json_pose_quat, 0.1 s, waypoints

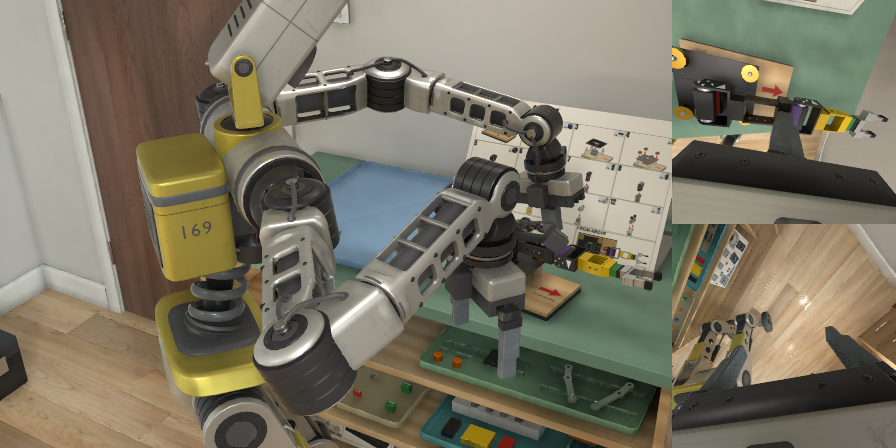R 219 -409 249, 0 0 -100, 0 -100 0, 110. L 556 -47 131, 9 -18 -98, 47 -86 20, 0. Base. Camera -205 -1179 876, 27 84 -46, 94 -33 -6
{"right": {"position": [0.219, -0.409, 0.249], "rotation": [0.000, 1.000, 0.000, 0.000], "gripper": 0.110}, "left": {"position": [0.556, -0.047, 0.131], "rotation": [0.097, 0.964, 0.245, 0.021], "gripper": 0.000}, "base": [0.000, 0.000, 0.000]}

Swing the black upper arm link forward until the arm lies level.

{"left": {"position": [0.557, -0.048, 0.126], "rotation": [0.087, 0.965, 0.245, 0.021]}, "base": [0.000, 0.000, 0.001]}
